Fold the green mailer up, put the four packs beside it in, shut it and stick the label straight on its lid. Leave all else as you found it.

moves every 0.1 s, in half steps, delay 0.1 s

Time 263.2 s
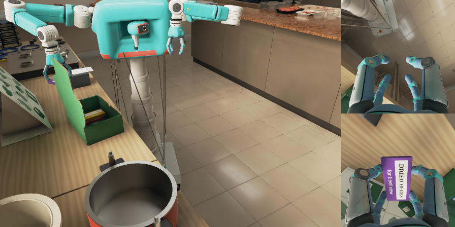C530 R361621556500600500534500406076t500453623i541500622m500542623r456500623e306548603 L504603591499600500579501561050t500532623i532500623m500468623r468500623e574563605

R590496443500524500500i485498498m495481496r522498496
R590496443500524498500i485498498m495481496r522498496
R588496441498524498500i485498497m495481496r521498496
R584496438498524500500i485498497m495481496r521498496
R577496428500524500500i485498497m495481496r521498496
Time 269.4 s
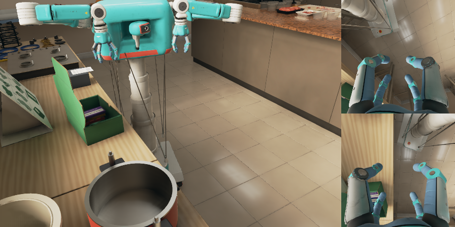C530 R417602573500600500597500476086t500450623i549500623m500549623r450500623e345545559 L511603599499600499570501571050t500532623i532500623m500468623r468500623e578563619

B501506525
B502508508
B507508504
R498498504 B515509505
L502500498 B523509502
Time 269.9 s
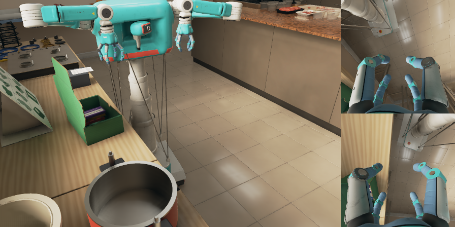C530 R425602568501600500599499485086t500450623i549500623m500549623r450500623e355545546 L516603603499600499563501577050t500532623i532500623m500468623r468500623e581563631

B531508497
B539508498
B546508501
L502498500 B552508504
R502498498 B557508506
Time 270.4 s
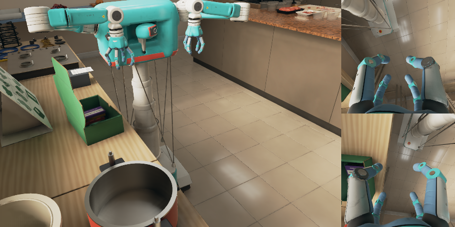C530 R440602547500600500600500493086t500450623i549500623m500549623r450500623e371545522 L528603589499600499557501582050t500532623i532500623m500468623r468500623e589563624

B561508509
B565508510
B568508510
B569507511
B569507511
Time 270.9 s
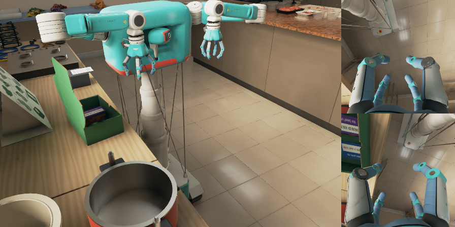C530 R466602514500600500600500504086t500450623i549500623m500549623r450500623e400545483 L549603566499600499547501588050t500532623i532500623m500468623r468500623e605563608

B567507510
B565508509
B562508507
B557508504
B552508502
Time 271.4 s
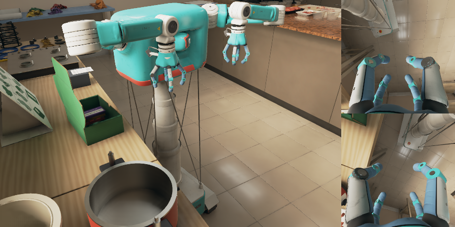C530 R496602484500600500599500516086t500450623i549500623m500549623r450500623e434545445 L572603545499600499537501593050t500532623i532500623m500468623r468500623e623563594

B546508499
B539508495
B531509491
B523509488
B515509484
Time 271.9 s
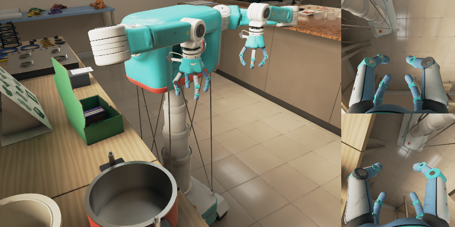C530 R514602468500600500598500522086t500450623i549500623m500549623r450500623e458545423 L587603534499600499531501595050t500532623i532500623m500468623r468500623e635563586

hold
hold
hold
hold
hold
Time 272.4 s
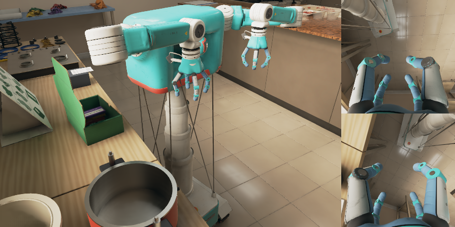C530 R513602467500600500598500519086t500450623i549500623m500549623r450500623e457545422 L587603530500600499534501594050t500532623i532500623m500468623r468500623e639563580

hold
hold
hold
hold
B500500500
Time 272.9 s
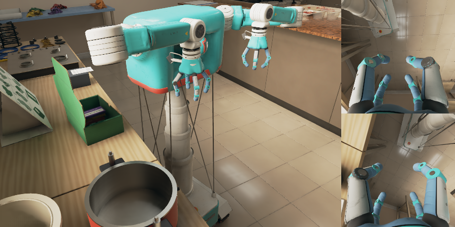C530 R513602467500600500598500519086t500450623i549500623m500549623r450500623e457545422 L588603530500600499534501594050t500532623i532500623m500468623r468500623e639563580

B500500498
B501500494
B501500488
B501500481
B501499475
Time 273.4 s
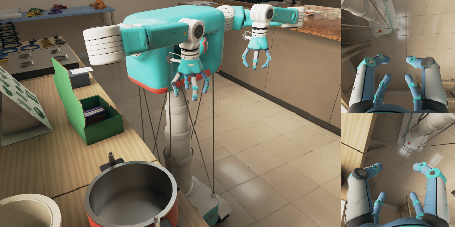C530 R512602467500600500599500517086t500450623i549500623m500549623r450500623e455545423 L587603528499600499536501593050t500532623i532500623m500468623r468500623e639563578

B500498470
R498498500 B500497465
L500498498 B500496459
B500495454
B500494449
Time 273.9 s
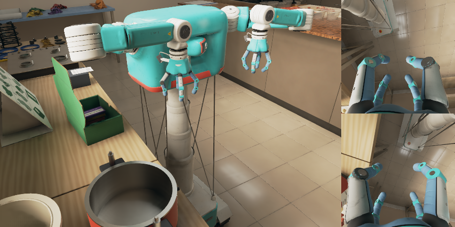C530 R501602467500600500600500504086t500450623i549500623m500549623r450500623e440545430 L585603518499600499547501588050t500532623i532500623m500468623r468500623e642563562

B500492444
L498498500 B499490440
R498498500 B499489436
B499487431
B500485428
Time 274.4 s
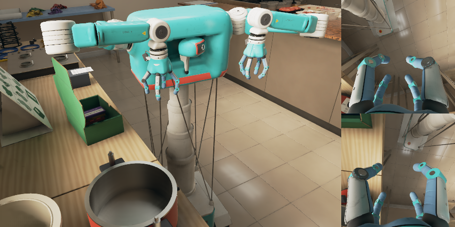C530 R484602471500600500598500482086t500450623i549500623m500549623r450500623e418545447 L577603502499600499566501575050t500532623i532500623m500468623r468500623e643563533

B500482427
B500480425
L500498500 B500478423
B501475419
B503473416
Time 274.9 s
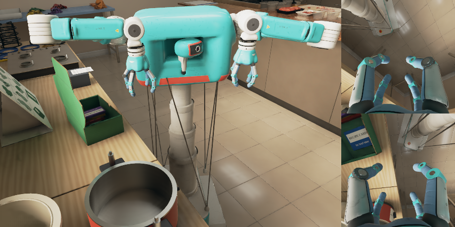C530 R465602480500600500589500455086t500450623i549500623m500549623r450500623e395545476 L562603484499600500584501554050t500532623i532500623m500468623r468500623e634564496

B504471415
R498498498 B504469425
B504466431
B504463430
R496500500 B503461434
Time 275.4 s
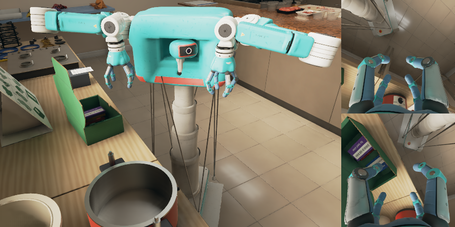C530 R445602496500600500569500427086t500450623i549500623m500549623r450500623e378545516 L538603467499600500598501522050t500532623i532500623m500468623r468500623e610564454

L498498500 B503459437
B502456436
B502454441
B502451445
B502449448
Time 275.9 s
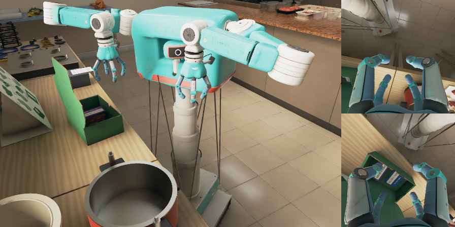C530 R432602514500600500543500410086t500450623i549500623m500549623r450500623e375545555 L512603458499600500600501492050t500532623i532500623m500468623r468500623e577564424

B501447452
B500445455
B500442459
B500440464
L500498500 B499438469
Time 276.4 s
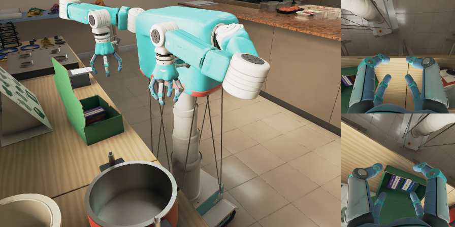C530 R426602531500600500520500402086t500450623i549500623m500549623r450500623e380545585 L490603457499600500594501467050t500532623i532500623m500468623r468500623e542564407

B499436474
B498435479
B498433484
B497432484
B497431491
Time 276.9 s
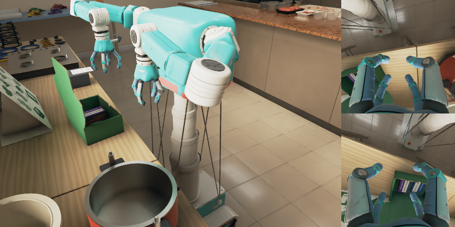C530 R424602541500600500504500400086t500450623i549500623m500549623r450500623e388545602 L475603458499600501588501452050t500532623i532500623m500468623r468500623e518564400

B496429498
R502496500 B496429500
B495429499
hold
R502498500
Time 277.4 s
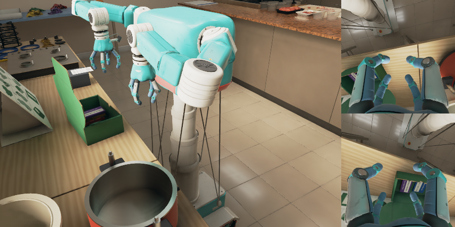C530 R423602541500600500504500400086t500450623i549500623m500549623r450500623e389545605 L475603458499600500588501453050t500532623i532500623m500468623r468500623e514563399

hold
hold
hold
hold
L506498498
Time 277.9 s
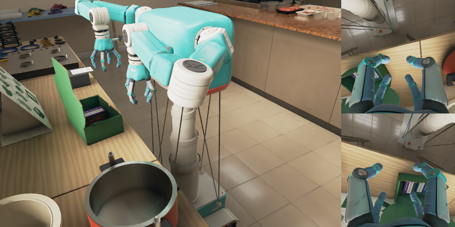C530 R423603544500600500500500400086t500450623i549500623m500549623r450500623e392545609 L471603459500600501586501449050t500532623i532500623m500468623r468500623e508564399

L508496501
hold
hold
B497500512
B486498527
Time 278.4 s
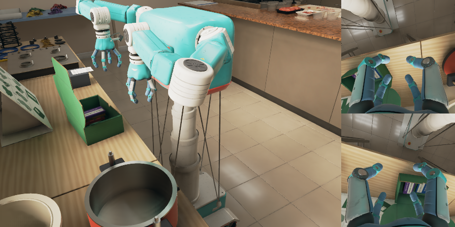C530 R423602546500600499499499400086t500450623i549500623m500549623r450500623e392545610 L470603460499600500586501448050t500532623i532500623m500468623r468500623e508563400

B473499505
B470500490
B479503467
hold
hold
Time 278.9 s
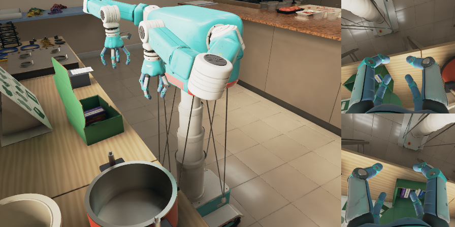C530 R432602552500600499500499400086t500450623i549500623m500549623r450500623e398545614 L481603467499600500586501449050t500532623i532500623m500468623r468500623e519563406

L499500492
hold
hold
hold
hold
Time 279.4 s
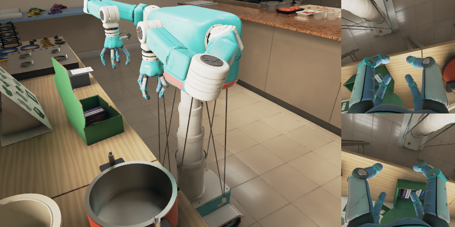C530 R432602552500600499499499400086t500450623i549500623m500549623r450500623e400545616 L480603466499600500586501449050t500532623i532500623m500468623r468500623e518563406

hold
hold
hold
R473492490494488500500t500509500i492500500m500491500r509500500 L469490494502510506500t500498500i498500500m500503500r503500500 B500500500
R444484478490474501500t500512500i488500500m500488500r513500500 L437480489505522512500t500492498i490500497m500510497r510500497
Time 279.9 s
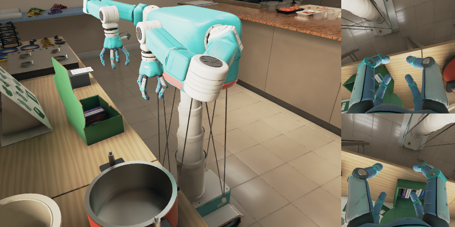C530 R431602551500600499501499400086t500450623i549500623m500549623r450500623e400545616 L479603466499600501585501448050t500532623i532500623m500468623r468500623e518563406

R424478474486466499500t500512500i488500500m500488500 L417472486507530517500t500497499i497500499m500503499r503500499
R413476468484462499500t500512500i488500500m500488500r512500500 L409470485507534519500t500492498i489500497m500511497r511500497
R409476467482460501500t500506500i494500500m500495500r505500500 L404470483507536519500t500502501i503500502m500497502r497500502
R411476467482458501500t500505499i493500499m500493499r507500499 L402470483508536521500
R411476467482456501500t500503500i497500500m500497500r502500500 L406472481508538521500m500494502r494500502
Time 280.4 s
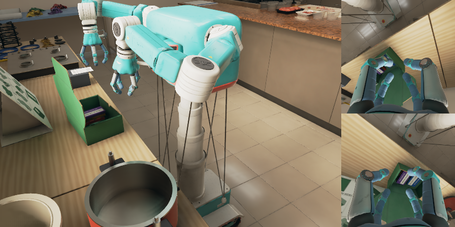C530 R406596542504599483537483409055t500466623i534500623m500534623r466500623e400549622 L451596461483598512561520424040t500527623i526500622m500474623r474500623e511565409

R413476464482456501500t500505500i495500500m500495500r504500500e495508486 L412476479505540520500
R419478460482456501500t500500501i499500500m500499500r500500501 L420480476503546518500
R428478455482454503500t500506499i490500498m500491498r509500498 L426482477501554518500
R438482454484450503500t500501500i498500500m500498500r503500500 L432486475499558518500
R448486454484446505500t500505499i494500499m500494499r506500499 L434486475499558518500
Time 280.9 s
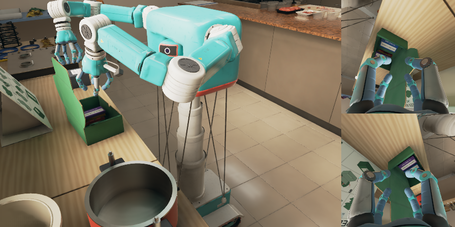C530 R386592531512595472568472433044t500471623i528500622m500528622r471500622e399552616 L431591456477594525523531408044t500529623i529500623m500471623r471500623e505566412

R454486449484444505500t500499500i502500501m500502501r499500501 L442488478501550516500
R456488449484444505500 L455490483501540512500
R462488453486452503500 L475494490498522506500
R471490464490464503500 L494496498498508502500
R487494481494480502500 L504496502
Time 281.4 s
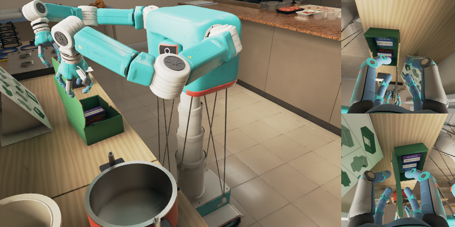C530 R374589518525592468592467477044t500471623i528500623m500529623r472500623e397556597 L418590451479591535486532406044t500529623i529500623m500471623r471500623e496566418

R498496496
hold
R500496502500500502500
hold
R504502500 L502502502
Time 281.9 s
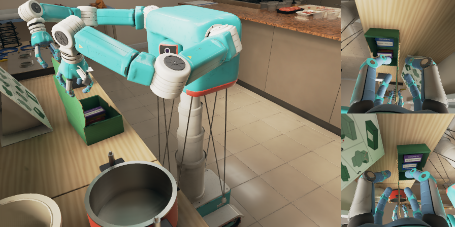C530 R373589516525591468593468483045t500471623i529500623m500529623r471500623e397556592 L419590451478591534486532406044t500529623i529500623m500471623r471500623e496566418

R510526495 L498524506
R513550489 L495550512500500502500
R515564483498502500500e498530504 L493564517
R517566483500506500500 L495566516500498500500
R515560487504520494500 L495560514504482494500
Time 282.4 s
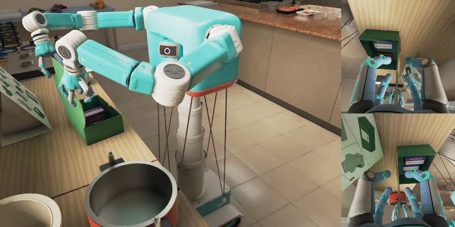C530 R375601513525591468593468482045t500471623i529500623m500529623r471500623e397561593 L418601454478591534486532406044t500529623i529500623m500471623r471500623e496572418

R511550491509538487500 L497550510509462487500
R506528496515552483500 L500528506515448481500
R504506502515558481500 L504508504516442479500
R508496505509556483500 L508496505513444485500e511498491
R513496509505554490500 L511496509507446491500
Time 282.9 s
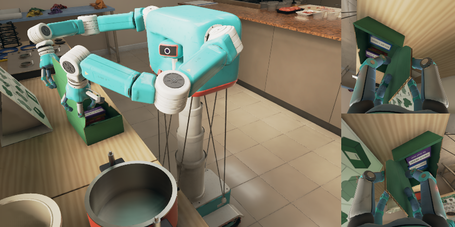C530 R377610512523591466569460439045t500471623i529500623m500529623r471500623e397566595 L417611456476591533534540415045t500529623i529500623m500471623r471500623e498578418

R517496509504556494500e497490536 L513496513506446496500
R519496507504558496500e499484538 L513496515506444496500
R520496504504558496500t500500501 L511496519504440494500
R522496500504560498500 L508496521502438494500
R524498496506560500500 L506496524500442494500
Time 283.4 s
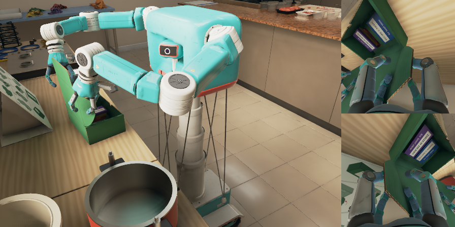C530 R381610513508592461531460414044t500471623i529500623m500528623r471500623e396563603 L420610459466592521571539442044t500529623i529500623m500472623r471500623e500578416

R526498494508556501500 L504498526497444492500
R525498490510552503500m500502501 L498498528493448492500
R525498486511546507500m500503501 L494498529489454491500t500501500m500497500
R525498484513538509500 L492498529487462491500
R523496482513528511500 L490498529487472491500m500496501
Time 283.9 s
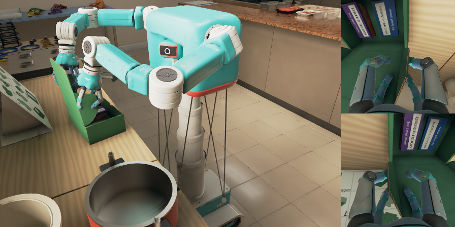C530 R387610511486594470489468406044t500471624i529500623m500528623r471500623e397558600 L419610465467594497593532479043t500530623i529500623m500473623r471500623e493576421

R519496481515518509500t500500499m500503500 L490498525487482489500
R515498483513510507500t500501499 L491498519487490489500t500499500m500496501
R509498491508504505500 L495498512
R506496500502500500500 L500496506500502498500
R499496518491494493500 L518496495508508505500m500499500r504500499
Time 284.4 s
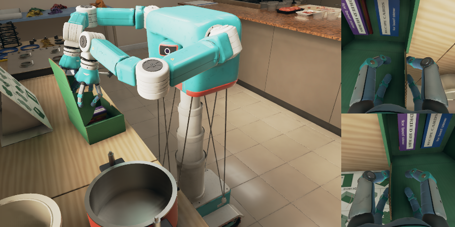C530 R390610508477595481480477405046t500470623i529500623m500530623r469500623e398555589 L417611469475595484596524488047t500530623i529500623m500469623r467500624e484572430

R495496538483484489500e493506569 L535496483517516513500t500498500m500501500r505500499
R491494541489468491500t500502500m500499500 L534496477513532509500m500502500
R488490531498456494500 L526490478504544502500r501500500
R488472525502466496500 L523472482502534496500r499500500
R494448527502486494500m500499500 L523450486504514496500
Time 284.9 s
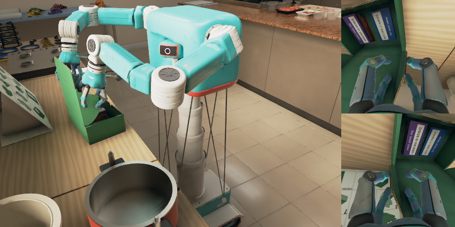C530 R388609516490595470502470404045t500472623i529500623m500530623r471500623e397556602 L424609464468595501589530466045t500529623i529500623m500470623r472500623e494575420

R498428530501500492500 L527428486508500495500
R494424531503504490500t500499500 L529424482510496493500
R474448526504492480500 L518448467517510489500t500501500
R453478520504474472500 L502478450525526486500
R441502512504464468500 L491500438529534488500
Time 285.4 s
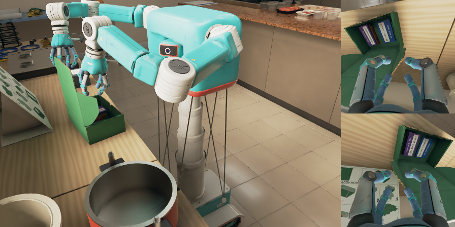C530 R382593523509596473507472404045t500471623i529500623m500529623r471500623e397552606 L429594456478596518588527461045t500529623i529500623m500471623r471500623e500569415

R438512509501462466500 L489512437531538488500
R448522508502466470500 L490520447527536490500
R458528505500470476500 L491526461523530492500
R468530502501476482500 L492530473517524493500
R486534497501486490500 L491536487
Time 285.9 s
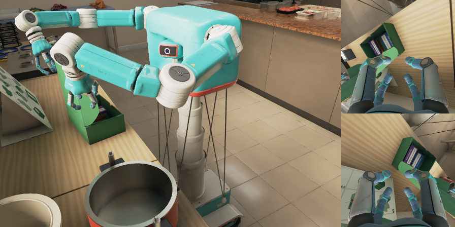C530 R370599525540590481526469409045t500471623i529500623m500529623r471500623e397557591 L427599444495590544577531445045t500529623i529500623m500471623r471500623e499572416

R498534494500496498500 L492536499500504500500
R500520498 L498520504
L500502504500500500500
L502496500
hold
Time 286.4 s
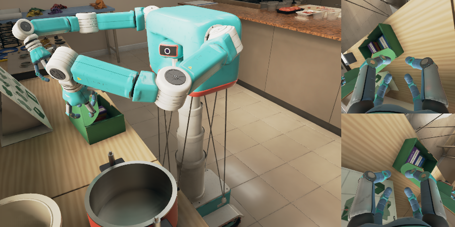C530 R369605524543589482529468410045t500471623i529500623m500529623r471500623e398561583 L426605444498589546575532442045t500529623i529500623m500471623r471500623e497575418

hold
hold
R502496502
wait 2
R512498493t500498500i502500500m500501500r499500500 L499498514498498502500t500501500i501500500m500499500r499500500
R521498484498498502500t500490500i510500500m500510500r490500500 L494498527t500510500i510500500m500490500r491500500
R525496480t500488500i513500500m500512500r488500500 L494498533498500502500t500512500i513500500m500488500r488500500
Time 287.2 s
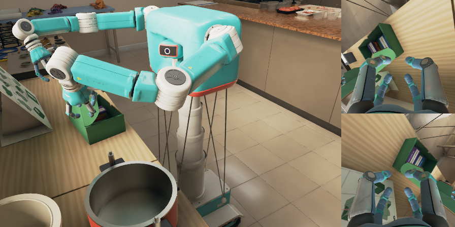C530 R370605523543589482529468410045t500471623i529500623m500529623r471500623e398561584 L425606444497589546576532443045t500530623i529500623m500471623r470500623e497576418

R523496480498500502500r489500500 L492496533498498502500i511500500
R522498476498500502500e502496500 L488498529
R522498474 L484498527500500502500
R522498474 L482498529i502500500
R522498474 L482500529
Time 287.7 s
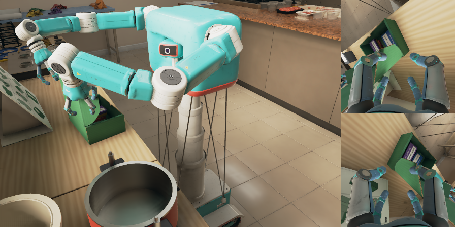C530 R375605517541589481530468410068t500459623i541500623m500541623r459500623e398561584 L422606452495589545576532443068t500541623i541500623m500459623r459500623e494576421

R522498474 L482498529
R522498476i501500500 L484498529i502500500
R519502487496500506500i501500500 L494500525494500506500
R520504500491500515500i501500500 L507504519491500513500m500499500
R523506512486502521500 L519506517485498519500
